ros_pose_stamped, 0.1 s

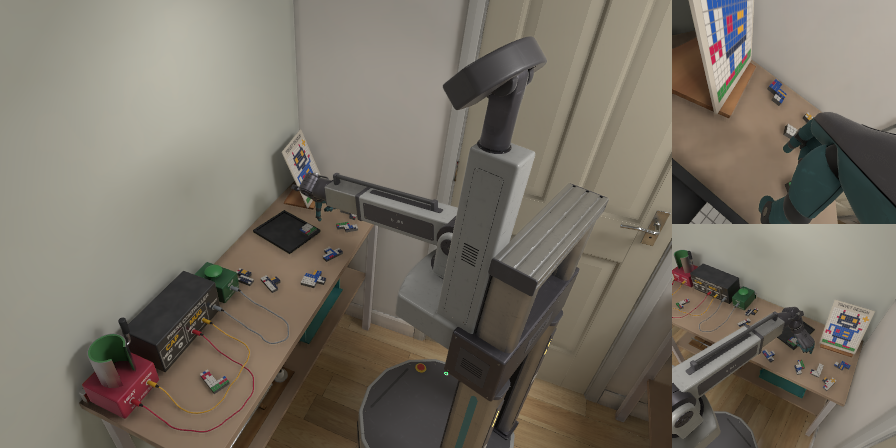R 676 -71 57, 0 1 -100, 15 -99 0, 37, tips 15 9 122, 15 86 122, 6 36 87, -8 31 78, -18 32 70. Base. Camera -411 1045 1227, 53 -58 -62, -73 -68 1
pose: {position: {x: 0.6755, y: -0.0709, z: 0.0568}, orientation: {x: -0.997, y: -0.074, z: -0.001, w: 0.002}}
gripper: {position: 0.0368}
thumb: {thumb_x: 0.0150, thumb_y: 0.0093, thumb_z: 0.1217}
index: {index_x: 0.0150, index_y: 0.0859, index_z: 0.1224}
middle: {middle_x: 0.0061, middle_y: 0.0364, middle_z: 0.0866}
ring: {ring_x: -0.0084, ring_y: 0.0313, ring_z: 0.0784}
little: {little_x: -0.0179, little_y: 0.0321, little_z: 0.0701}
base: {forward: 0.0000, left: 0.0000, turn_left: 0.000}

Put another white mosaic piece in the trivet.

pose: {position: {x: 0.6673, y: -0.1261, z: 0.0559}, orientation: {x: -0.993, y: -0.114, z: 0.002, w: -0.003}}
gripper: {position: 0.0373}
thumb: {thumb_x: 0.0150, thumb_y: 0.0092, thumb_z: 0.1217}
index: {index_x: 0.0146, index_y: 0.0864, index_z: 0.1228}
middle: {middle_x: 0.0060, middle_y: 0.0365, middle_z: 0.0868}
ring: {ring_x: -0.0083, ring_y: 0.0310, ring_z: 0.0778}
little: {little_x: -0.0177, little_y: 0.0324, little_z: 0.0706}
base: {forward: 0.0001, left: 0.0000, turn_left: 0.000}
